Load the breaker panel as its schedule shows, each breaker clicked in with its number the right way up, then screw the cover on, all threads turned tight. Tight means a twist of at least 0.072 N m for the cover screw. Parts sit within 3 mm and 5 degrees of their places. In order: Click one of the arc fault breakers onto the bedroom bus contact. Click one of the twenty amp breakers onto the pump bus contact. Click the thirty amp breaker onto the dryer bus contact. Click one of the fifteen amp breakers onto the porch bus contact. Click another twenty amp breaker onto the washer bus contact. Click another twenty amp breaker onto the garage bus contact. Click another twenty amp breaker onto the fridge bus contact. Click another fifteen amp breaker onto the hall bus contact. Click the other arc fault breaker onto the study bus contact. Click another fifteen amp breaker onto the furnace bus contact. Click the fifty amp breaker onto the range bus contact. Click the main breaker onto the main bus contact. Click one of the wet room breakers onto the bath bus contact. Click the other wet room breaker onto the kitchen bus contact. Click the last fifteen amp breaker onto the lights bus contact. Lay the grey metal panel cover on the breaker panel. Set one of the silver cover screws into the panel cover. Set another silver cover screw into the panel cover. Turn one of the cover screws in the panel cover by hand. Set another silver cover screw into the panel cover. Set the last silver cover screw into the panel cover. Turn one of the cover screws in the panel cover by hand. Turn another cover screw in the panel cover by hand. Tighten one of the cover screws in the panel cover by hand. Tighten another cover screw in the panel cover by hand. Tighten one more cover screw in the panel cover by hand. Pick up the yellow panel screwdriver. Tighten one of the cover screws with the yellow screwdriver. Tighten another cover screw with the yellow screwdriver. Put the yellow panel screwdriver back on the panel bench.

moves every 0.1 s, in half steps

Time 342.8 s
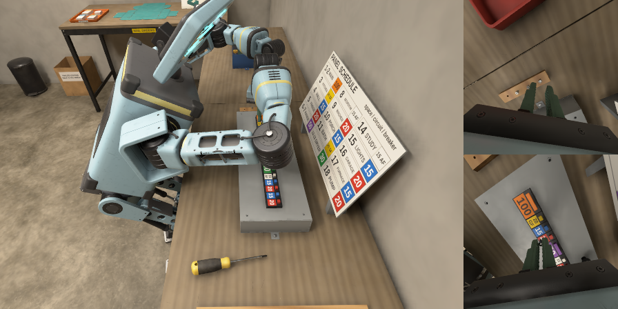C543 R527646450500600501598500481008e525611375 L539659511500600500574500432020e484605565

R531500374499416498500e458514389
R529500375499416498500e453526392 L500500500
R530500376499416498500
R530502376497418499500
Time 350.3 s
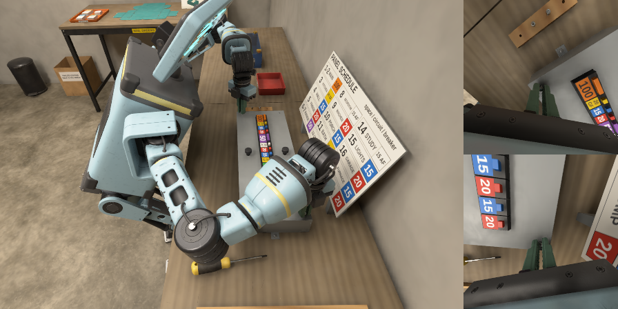C543 R549658359501600500594499534008e484627324 L508656484500600500570500428008e485596558

R499502498501622502500
R496502498501622502500
R496502498501620502500
R496502498501620502500
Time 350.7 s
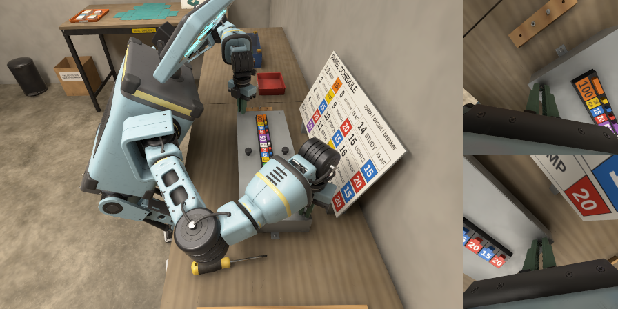C543 R549658359501600500579499439008e484626324 L508656484500600500570500428008e485596557

R496502498501622502500
R494502499502622503500
R494502499502620503500
R494502499502620503500
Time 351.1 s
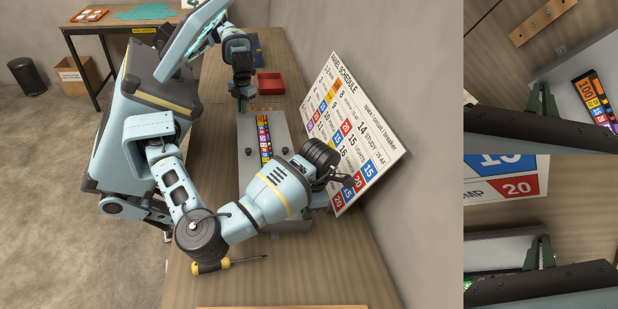C543 R549659358501600500513499401008e484627324 L508656484500600500570500428008e485596557

R496502500501620502500e496494498 Le500500500
R494502502503620501500
R494502502503622501500
R494502502504620502500
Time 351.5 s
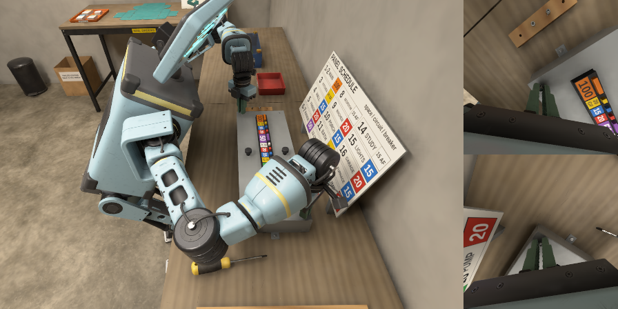C543 R549659358501600499423501436008e483626323 L508656484500600500570500428008e485596557

R495502503504620502500
R495502503504620502500
R497502502502620503500
R497502502501620502500
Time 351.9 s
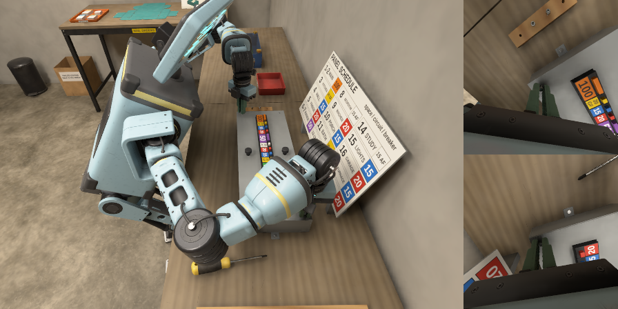C543 R549659358500600500402500519008e484626323 L508656484500600500570500428008e485596557

R497502502501612502500
R498502504503572501500
hold
R499502503500504500500
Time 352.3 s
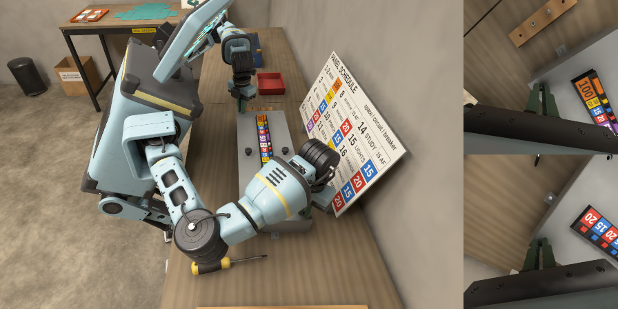C543 R548659358500600500426501567008e484627323 L508656484500600500570500428008e485596557

hold
hold
R499502503501498502510
hold
